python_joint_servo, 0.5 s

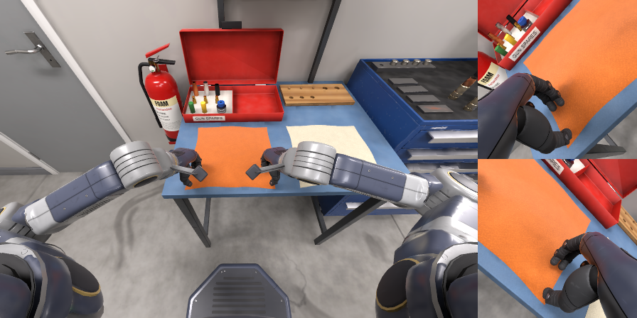R joints 45 71 -87 127 42 -89 65, 406 -96 877, 0 0 -100, 98 20 0, 36, tips 15 21 124, 24 72 125, 6 73 125, -10 40 66, -22 39 60. L joints 57 64 -84 131 43 -89 51, 402 143 878, 0 0 -100, -98 21 0, 36, tips 15 -21 124, 24 -72 125, 6 -72 125, -10 -41 66, -22 -39 60. Torso joints 486. Base. Head 0 52. Camera 108 0 1340, 61 0 -79, 0 -100 0
right.servo_j([0.777, 1.236, -1.510, 2.225, 0.739, -1.556, 1.131])
right.gripper.move(0.036)
right.move_thumb(0.015, 0.021, 0.124)
right.move_index(0.024, 0.072, 0.125)
right.move_middle(0.006, 0.073, 0.125)
right.move_ring(-0.010, 0.040, 0.066)
right.move_little(-0.022, 0.039, 0.060)
left.servo_j([1.001, 1.118, -1.465, 2.279, 0.745, -1.547, 0.896])
left.gripper.move(0.036)
left.move_thumb(0.015, -0.021, 0.124)
left.move_index(0.024, -0.072, 0.125)
left.move_middle(0.006, -0.072, 0.125)
left.move_ring(-0.010, -0.041, 0.066)
left.move_little(-0.022, -0.039, 0.060)
torso.move(0.486)
base.move(0.000, 0.000, 0.000)
head.move(-0.001, 0.907)

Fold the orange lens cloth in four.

right.servo_j([0.777, 1.230, -1.521, 2.224, 0.726, -1.552, 1.134])
right.move_ring(-0.010, 0.040, 0.067)
right.move_little(-0.021, 0.040, 0.060)
left.servo_j([1.000, 1.110, -1.479, 2.281, 0.728, -1.544, 0.902])
left.gripper.move(0.035)
left.move_thumb(0.015, -0.022, 0.124)
left.move_index(0.024, -0.073, 0.126)
left.move_little(-0.021, -0.039, 0.059)
